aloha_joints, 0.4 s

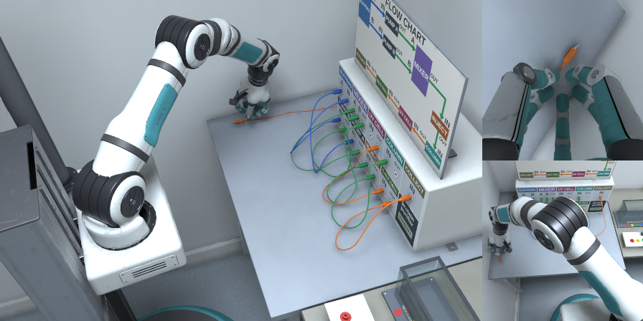R joints -40 56 77 26 47 -40, 507 481 58, -17 28 -95, 49 86 16, 24, tips 0 -20 147, 19 -6 147, 12 16 146, -12 16 147, -18 -6 147. Torso joints 714. Camera 163 -771 1170, 16 68 -72, 94 -33 -10
[-0.696, 0.981, 1.342, 0.458, 0.822, -0.701, 0.15, 0.000, -0.020, 0.147, 0.019, -0.006, 0.147, 0.012, 0.016, 0.146, -0.012, 0.016, 0.147, -0.018, -0.006, 0.147, 0.714]

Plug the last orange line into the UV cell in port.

[-0.697, 1.005, 1.302, 0.446, 0.857, -0.743, 0.15, 0.000, -0.020, 0.147, 0.019, -0.006, 0.147, 0.013, 0.017, 0.147, -0.012, 0.016, 0.147, -0.019, -0.006, 0.147, 0.714]
